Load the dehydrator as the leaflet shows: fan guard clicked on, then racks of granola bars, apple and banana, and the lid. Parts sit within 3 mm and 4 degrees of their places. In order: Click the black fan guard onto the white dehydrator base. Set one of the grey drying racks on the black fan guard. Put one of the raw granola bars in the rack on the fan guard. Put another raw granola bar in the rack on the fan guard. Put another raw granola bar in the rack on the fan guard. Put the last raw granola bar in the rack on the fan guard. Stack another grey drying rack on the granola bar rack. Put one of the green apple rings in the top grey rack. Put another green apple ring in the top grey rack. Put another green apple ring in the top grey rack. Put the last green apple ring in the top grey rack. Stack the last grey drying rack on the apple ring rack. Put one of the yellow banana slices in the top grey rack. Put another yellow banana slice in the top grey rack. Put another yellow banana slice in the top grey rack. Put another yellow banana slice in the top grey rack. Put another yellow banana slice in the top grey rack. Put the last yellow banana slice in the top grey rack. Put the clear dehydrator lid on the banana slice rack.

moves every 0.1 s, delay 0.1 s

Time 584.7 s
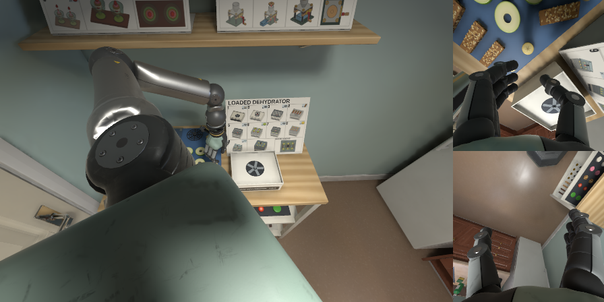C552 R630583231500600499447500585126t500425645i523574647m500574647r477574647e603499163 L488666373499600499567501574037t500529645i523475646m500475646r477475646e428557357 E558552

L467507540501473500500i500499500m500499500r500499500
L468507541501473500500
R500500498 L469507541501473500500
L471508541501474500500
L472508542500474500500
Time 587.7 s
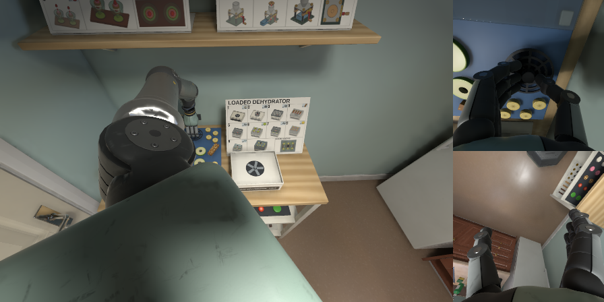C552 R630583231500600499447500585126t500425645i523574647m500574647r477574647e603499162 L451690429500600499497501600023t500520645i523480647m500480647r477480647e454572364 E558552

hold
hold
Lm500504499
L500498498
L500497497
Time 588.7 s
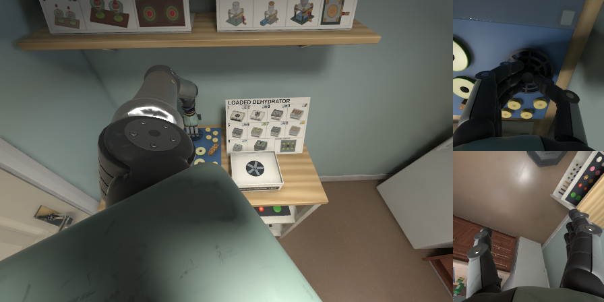C552 R630583231500600499447500585126t500425645i523574647m500574647r477574647e603499162 L451689428500600499497501600020t500518644i523483646m500480647r477483646e453571364 E558552

L507480466500494500500
L511480456500492500500
L514481452500491500500m500505499
L518483451499491499500
L522485453499490499500
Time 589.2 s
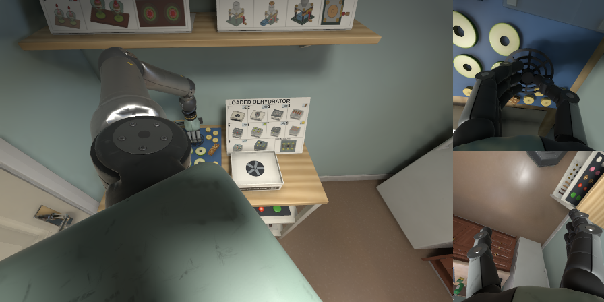C552 R630582231500600499447500585126t500425645i523574647m500574647r477574647e603499162 L458679407500600500484500599020t500518644i523483646m500480647r477483646e432558359 E558552

L524487455499489500500
L527488457499490500500
L530487458500489500500t500497500
L533488461500489500500
L536489463499489499500
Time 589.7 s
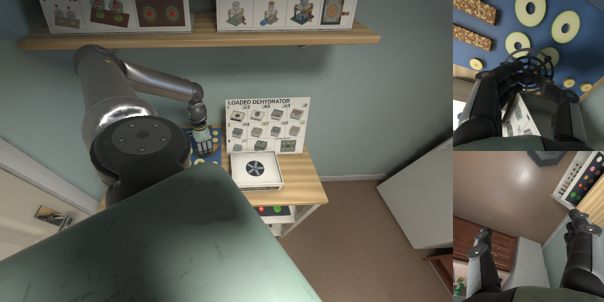C552 R630583231500600499447500585126t500425645i523574647m500574647r477574647e603499163 L472672384500600501464499593020t500518644i523483646m500480647r477483646e423554353 E558552

L540490467499488499500i500501500r500501500
L543491471500488500500t500496499m500505499
L547492474500489500500
L548494478499489500500i500501500m500506499r500501500
L549495482499489500500m500506498
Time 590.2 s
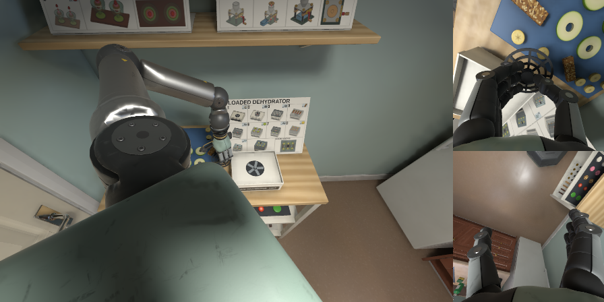C552 R630583231500600499447500585126t500425645i523574647m500574647r477574647e603499163 L496667369500600501445500583020t500518645i523484646m500480647r477484646e432556359 E558552

L550497485500489500500e548505518
L551499488500489500500t500496499
L551500492500490499500
L544505494500492500500
L536509496500494500500
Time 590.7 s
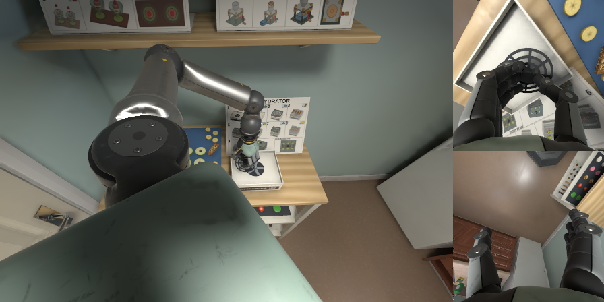C552 R630583231500600499447500585126t500425645i523574647m500574647r477574647e602499162 L523667363500600500429500571020t500518645i523485646m500481647r477485646e457560367 E558552

L525511498500496499500
L514512499500498499500
L505508499
hold
hold
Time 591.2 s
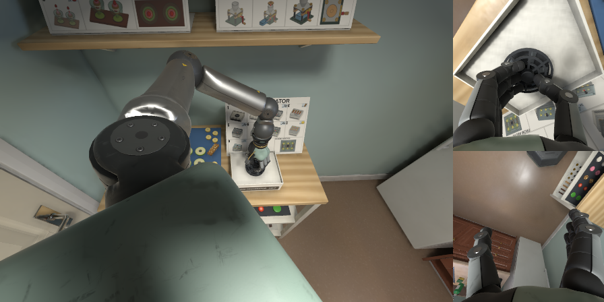C552 R630583231500600499447500585126t500425645i523574647m500574647r477574647e602499162 L533673363500600500426500567020t500518645i523485646m500480647r477485646e470564368 E558552

hold
hold
hold
L499499500
hold
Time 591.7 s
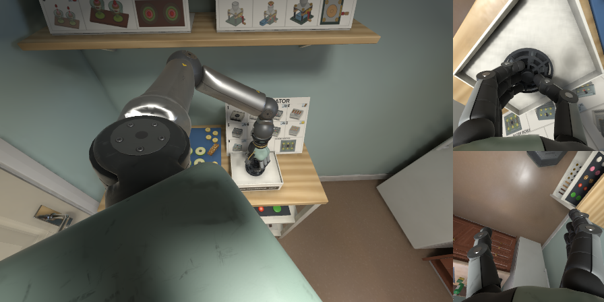C552 R630583231500600499447500585126t500425645i523574647m500574647r477574647e602499162 L533673363500600500426500567020t500518645i523485646m500480647r477485646e470564368 E558552

hold
hold
L500502499500499501500
L500505499
L500505499
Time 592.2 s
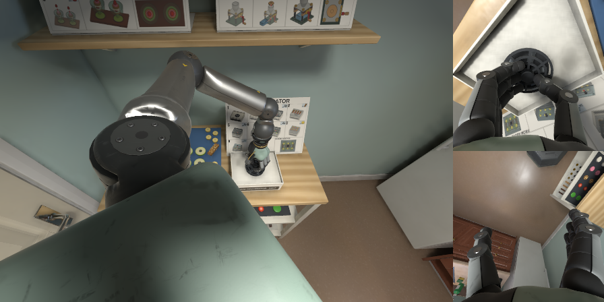C552 R630583231500600499447500585126t500425645i523574647m500574647r477574647e602499162 L533674363499600500425499566020t500518645i523485646m500480647r477485646e470564368 E558552

L500503499501500500500
L499501499
L499501499
hold
hold
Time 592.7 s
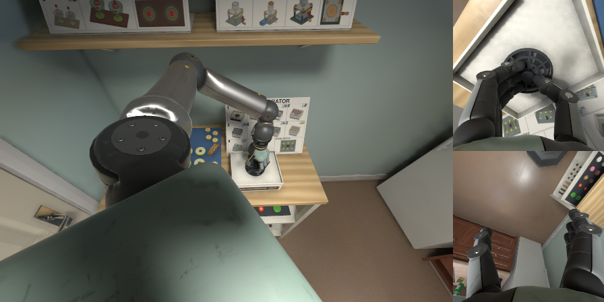C552 R630583231500600499447500585126t500425645i523574647m500574647r477574647e602499162 L533676363499600501425499566020t500518645i523485646m500480647r477485646e471565368 E558552

hold
L499501499
L499504499
L499506499
L499506499
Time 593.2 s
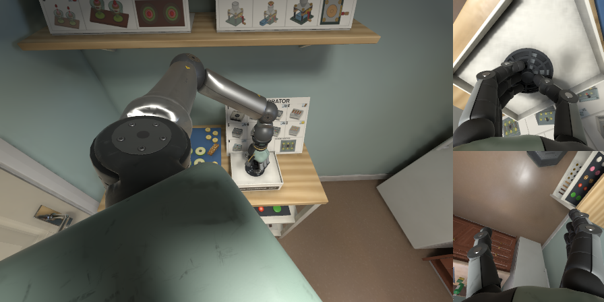C552 R630583231500600499447500585126t500425645i523574647m500574647r477574647e602499162 L533677363499600501425499566020t500518645i523485646m500480647r477485646e472565368 E558552

L499507499
L499509499
L499511499
hold
L498507499
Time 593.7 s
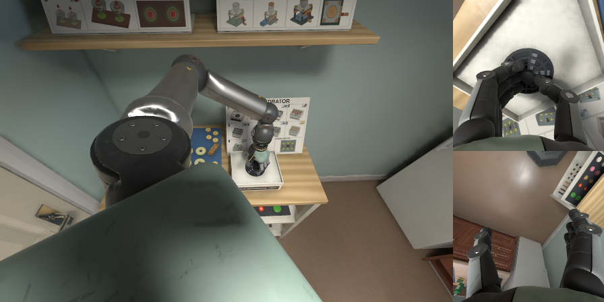C552 R630583231500600500447500585126t500425645i523574647m500574647r477574647e603499164 L534678364499600501425499566020t500518644i523485646m500481646r477485646e473566369 E558552

L498502499
L498499499
L498497499
L499496499
L499497498
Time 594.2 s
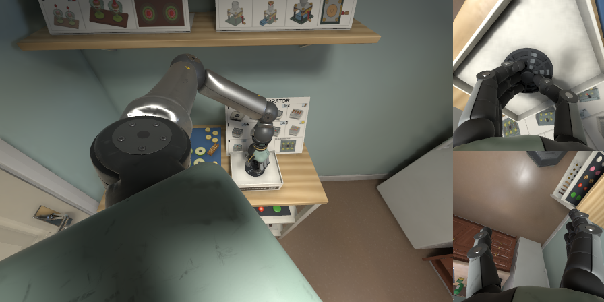C552 R630583231500600499447500585126t500425645i523574647m500574647r477574647e602499162 L533677363499600501425499566020t500517645i523485646m500480647r477485646e472566368 E558552

hold
Lm500506499
Lt500497499m500504499
Lt500499500m500501500
Lt500501500m500499500
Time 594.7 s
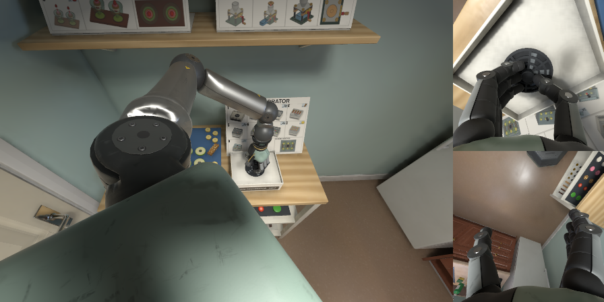C552 R630583231500600499447500585126t500425645i523574647m500574647r477574647e602499162 L533677363499600501425499566019t500517645i523485646m500480647r477485646e471566368 E558552

Li500499500r500499500
Lt500501500i500498500m500499500r500498500
Lt500502500m500499500
Lt500504500i500496500m500497500r500496500
Lt500508500i500493501m500494500r500493501
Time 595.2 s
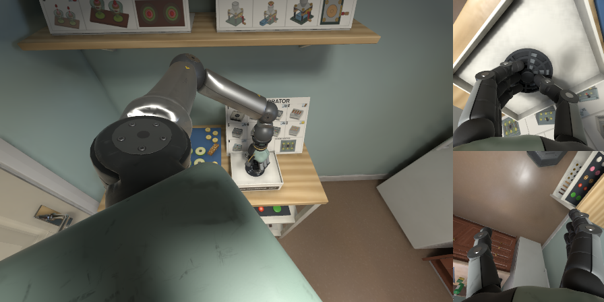C552 R630583231500600499447500585126t500425645i523574647m500574647r477574647e602499162 L533677363499600501425499566023t500519645i523483646m500478647r477483646e471566368 E558552

Li500493501r500493501
Lm500498500
Li500497500r500497500
Lm500501499
L499497499
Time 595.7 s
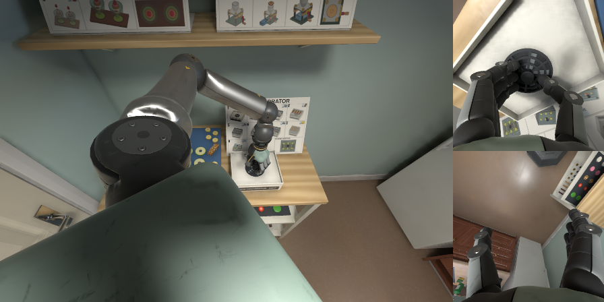C552 R630583231500600499447500585126t500425645i523574647m500574647r477574647e602499162 L533677363499600501425499566035t500526645i523476647m500474647r477476647e471566368 E558552

L495488500m500501500e497492501
L489480500500501500500
L473480501500504500500
L456485503500507500500
L448489503500509500500
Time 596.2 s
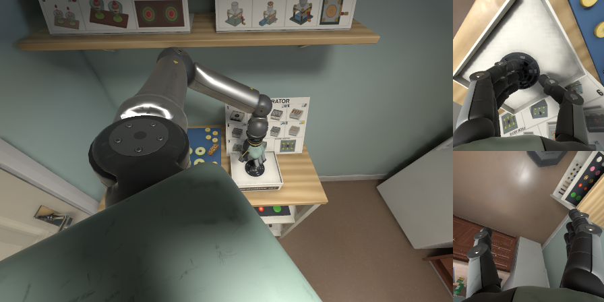C552 R630583231499600499447500585126t500425645i523574647m500574647r477574647e602499162 L524670364499600501428499570034t500526645i523475646m500475647r477475646e464562368 E558552

L446491502500510500500
L447492500499509500500
L449493499499509501500t500498500i500501500m500502500r500501500
L449493497500509501500t500495500i500505500m500506500r500505500
L449493496500509500500
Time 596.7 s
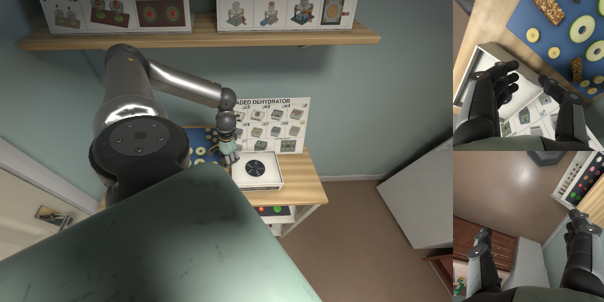C552 R630583231500600499447500585126t500425645i523574647m500574647r477574647e603499162 L496665364499600500442500581032t500526645i523476646m500476647r477476646e436557361 E558552

L448493494500510500500t500495500i500505500m500506500r500505500e455492469
L448493493500510500500t500495500i500505500m500505500r500505500e456493467
L448494491500509500500t500499500i500501500m500501500r500501500e460492465
L448495490500509501500t500496499i500502500m500503499r500502500e464491463
L448495489500510501500t500499500m500501500
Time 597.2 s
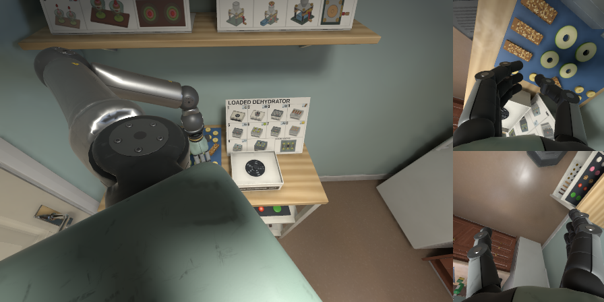C552 R630583231500600499447500585126t500425645i523574647m500574647r477574647e603499163 L468662360500600500458500591019t500520645i523482646m500483647r477482646e411552343 E558552

L449495488500510500500t500498500i500501500m500502500r500501500
L448495485500510500500t500495498i500503499m500503499r500503499
L448495484500510500500t500499500i500501500m500500499r500501500e478485457
L449496483500509500500t500498500i500501500m500501500r500501500e480486455
L450497482500509500500t500495499i500502500m500502500r500502500e485485458
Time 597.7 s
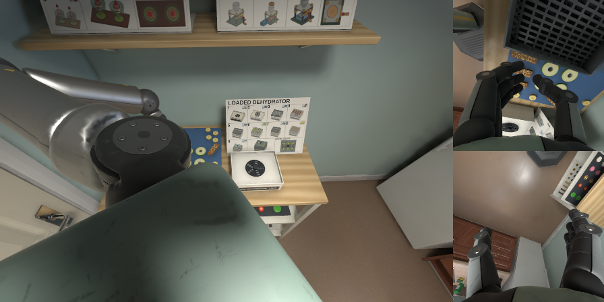C552 R630583231500600499447500585126t500425645i523574647m500574647r477574647e603499163 L440660353500600500475500597014t500517644i523484646m500485646r477484646e395544319 E558552

L450497480500510500500t500501501i500500501m500499501r500500501
L452498479500510500500e497471472
L455499480500509501500i500499500r500499500e505462488
L461500482500508501500e510463501
L468503485500506500500e510473506
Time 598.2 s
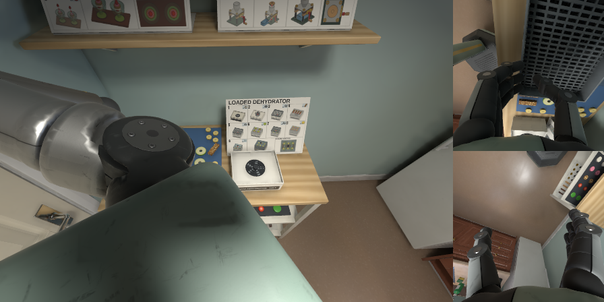C552 R630582231500600499447500585126t500425645i523574647m500574647r477574647e603499164 L414659343500600499493501600015t500517645i523484647m500485647r477484647e392530303 E558552

L477505488e507485506
L488503493501501500500e503494502
L495500497
hold
L500499498500500500500
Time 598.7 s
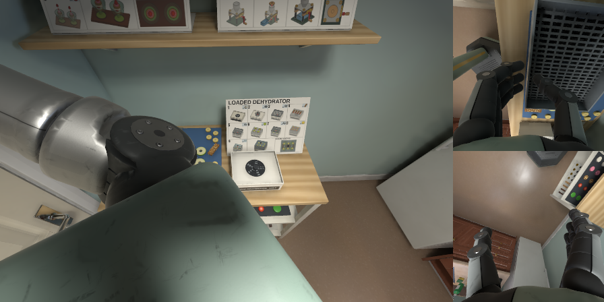C552 R630583231500600499447500585126t500425645i523574647m500574647r477574647e603499163 L406660339500600500497500600015t500517645i523484646m500485647r477484646e395522304 E558552

hold
hold
L502505500e501503507
L504511501e503505515
L503515501500501499500e504506519
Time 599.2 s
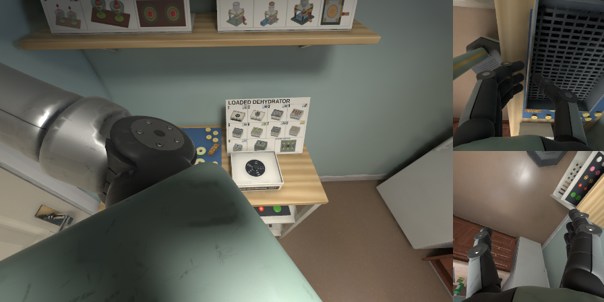C552 R630583231500600499447500585126t500425645i523574647m500574647r477574647e603499163 L407662339500600500497500600015t500517645i523484646m500485647r477484646e395523306 E558552

L501517499
L499515499500500500500
L500512498
L500506498
hold
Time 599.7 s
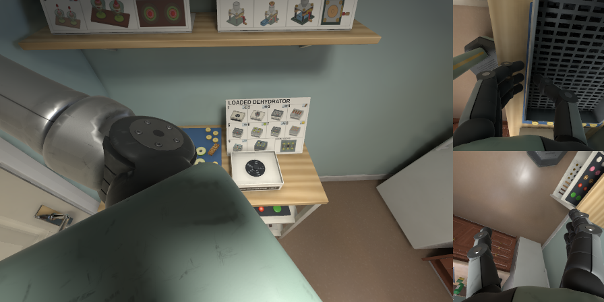C552 R630583231500600499447500585126t500425645i523574647m500574647r477574647e603499163 L408670339501600499498501600015t500517645i523484646m500485647r477484646e396528313 E558552

hold
Lt500496500i500503500m500504500r500503500
Lt500495500i500505500m500505500r500505500
L499500499t500495500m500506500
Lt500495500i500505500m500506500r500505500
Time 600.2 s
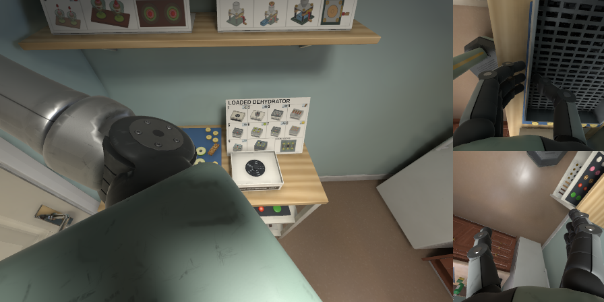C552 R630583231500600499447500585126t500425645i523574647m500574647r477574647e603499163 L408670339500600499498501600010t500515645i523486646m500487647r477486646e396528313 E558552

Lt500495500i500505500m500506500r500505500
Lt500495500i500505500m500506500r500505500
Lt500499500i500505500m500501499r500505500
Lt500493497i500503499m500505498r500503499
Lt500480489i500509495m500512494r500509495
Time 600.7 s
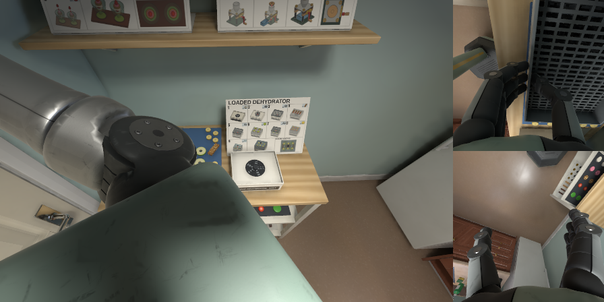C552 R630583231500600499447500585126t500425645i523574647m500574647r477574647e603499163 L407670339500600499498501600001t500511646i523492647m500492647r477492647e396528313 E558552

Lt500469480i500515492m500518491r500515492
Lt500467477i500517491m500520490r500517491
Lm500520490
Lr500517491
hold
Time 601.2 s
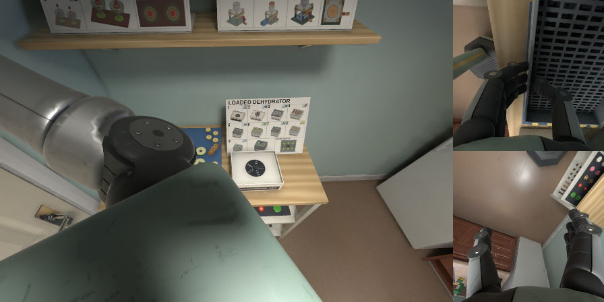C552 R630583231500600499447500585126t500425645i523574647m500574647r477574647e603499163 L408670339500600499498501600000t500508644i523493646m500493647r477493646e396528313 E558552

Li500517491
L499496498
L499492498
L500488498503500500500
L500484498507500500500e503482490
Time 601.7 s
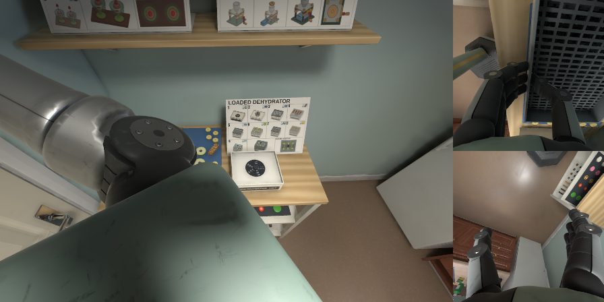C552 R630583231500600499447500585126t500425645i523574647m500574647r477574647e603499163 L407668339500600499498501600000t500508644i523493646m500493647r477493646e396527312 E558552

L499481497511500500500e505477488
L499479497514500501500e504476483
L503476499512500500500e507475488
L509474502507500500500e516472505
L520476508e525472524
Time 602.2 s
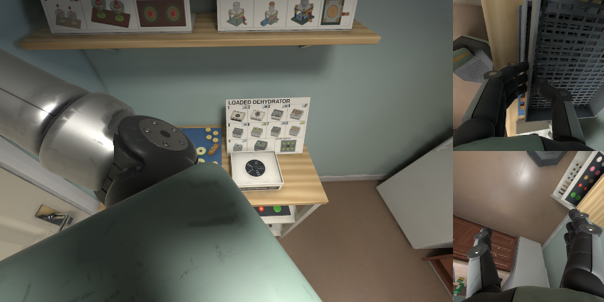C552 R630583231500600499447500585126t500425645i523574647m500574647r477574647e603499164 L409658340500598518497482598000t500509644i523493646m500493647r477493646e399515307 E558552

L536480514e530477534
L547486517500500499500e524487529
L551491516e514497520
L551495514
L550497512
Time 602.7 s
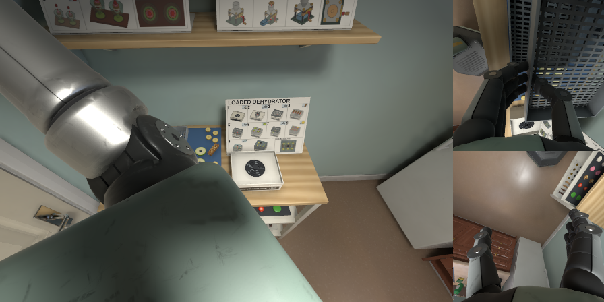C552 R630583231500600499447500585126t500425645i523574647m500574647r477574647e603499163 L430649348499598518498482598000t500509644i523493646m500493647r477493646e410505320 E558552

L551499509
L554501508501499499500
L554503506
L554504504
L553505501
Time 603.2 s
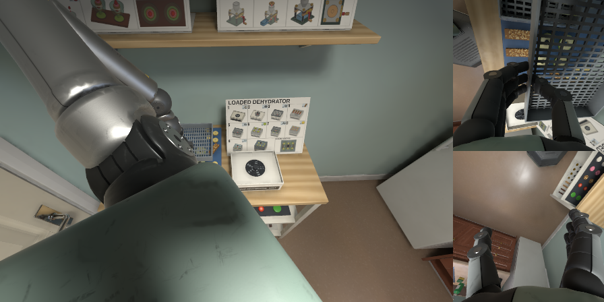C552 R630583231500600499447500585126t500425645i523574647m500574647r477574647e603499163 L460650353500598518497482598000t500509644i523493646m500493647r477493646e416515336 E558552

L553506499
L553506496
L552507494
L551508492501499500500
L552508489
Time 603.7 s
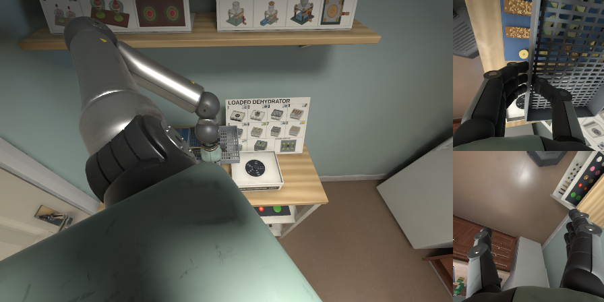C552 R630582231500600499447500585126t500425645i523574647m500574647r477574647e603499163 L489655353500598519497481598000t500509644i523493646m500493647r477493646e426542355 E558552

L544507489e541563515
L531505491e535535511
L521503493e530513509
L517503493e528504509
L518503493e529503508
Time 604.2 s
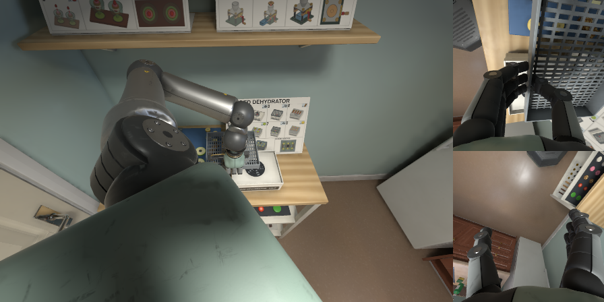C552 R630583231500600499447500585126t500425645i523574647m500574647r477574647e602499162 L507658349500598519496481598000t500509644i523493646m500493647r477493646e444567363 E558552

L524505491e536506508
L535508487e550506509
L542510484e561506506
L541510483e559502503
L533510484501500500500e549500500
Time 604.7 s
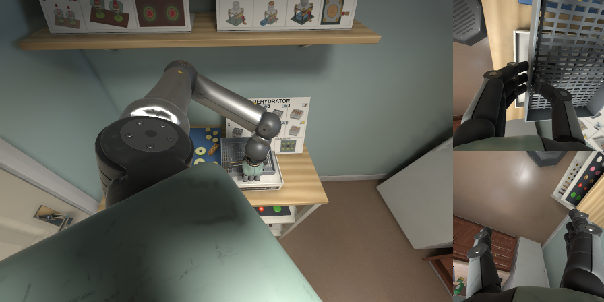C552 R630583231500600499447500585126t500425645i523574647m500574647r477574647e602499162 L525663343500598519496481598000t500509644i523493646m500493647r477493646e467569367 E558552

L523510487e538499498
L513508491e525499498
L505503496e512499499
hold
hold
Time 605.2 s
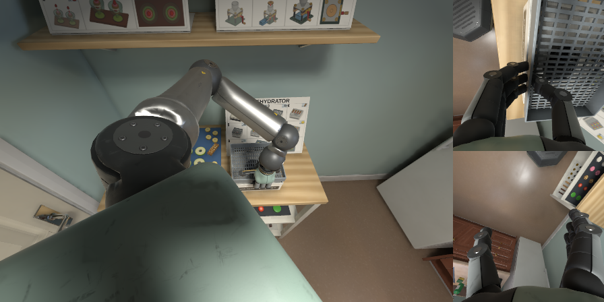C552 R630582231500600499447500585126t500425645i523574647m500574647r477574647e602499162 L534667339499598520496480598000t500509644i523493646m500493647r477493646e484569367 E558552

hold
L499503501497500500500
L499507503495500500500e492495502
L499507503496500500500e497495501
L500505501e502498500
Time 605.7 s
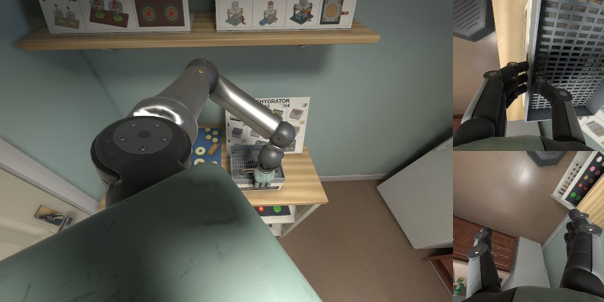C552 R630583231500600499447500585126t500425645i523574647m500574647r477574647e602499162 L534670340499599515496485599000t500509644i523493646m500493647r477493646e482568367 E558552

L500503499e503500500
L500501499500500500500e502500500
L501500499e502501500
L501500499e502499501
L499500499499500500500
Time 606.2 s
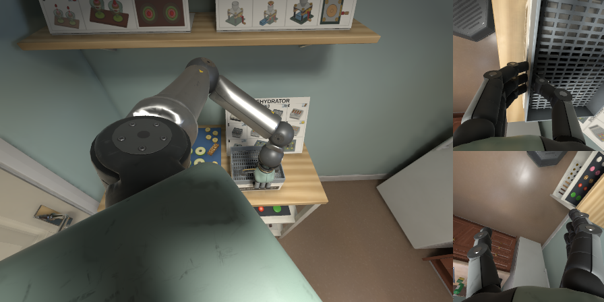C552 R630583231500600499447500585126t500425645i523574647m500574647r477574647e602499162 L535672340499599513496487599000t500509644i523493646m500493647r477493646e482568367 E558552

L498500498498500500500
L498499498498500500500
L499499498498500500500
L500499499498500500500
hold
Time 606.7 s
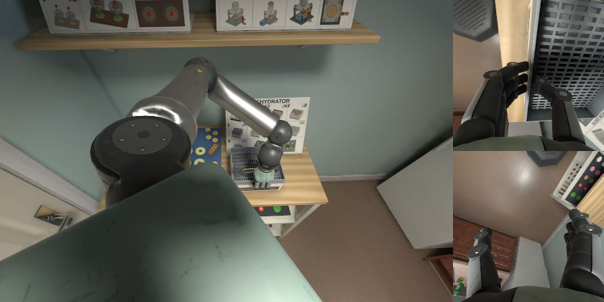C552 R630583231500600499447500585126t500425645i523574647m500574647r477574647e602499162 L535672339499600509496491600000t500509644i523493646m500493647r477493646e480568367 E558552

hold
L498499499t500470481i500516493m500519491r500515493
Lt500475485i500512494m500516493r500512494
Lt500480489i500510496m500513494r500510496
L499499500t500486493i500507497m500509496r500507497
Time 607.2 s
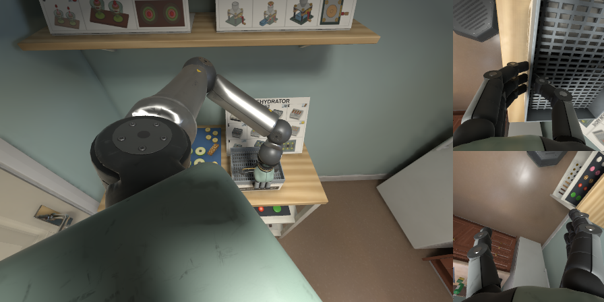C552 R630583231500600499447500585126t500425645i523574647m500574647r477574647e602499162 L535672339499600508496492600000t500509644i523493646m500493647r477493646e480567368 E558552

Lt500495498i500502499m500503499r500502499
Lt500499500i500500499m500499500r500500499
Lt500500499i500499500r500499500
Lt500500499
Lt500500499i500499500m500499500r500499500
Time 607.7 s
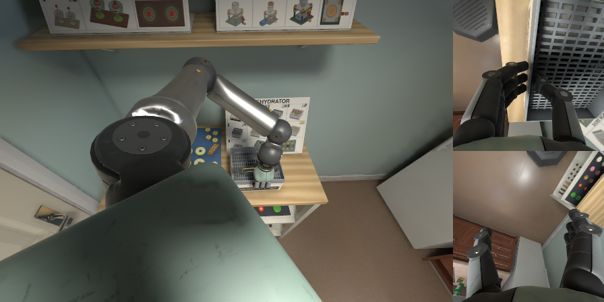C552 R630583231500600499447500585126t500425645i523574647m500574647r477574647e602499162 L535672340499600508496492600002t500511645i523491646m500491647r477491646e480567368 E558552

Lt500502500i500497500m500497500r500497500
Lt500505500i500494500m500493500r500494500
Lt500506499i500495500
Lt500504500m500496500
hold
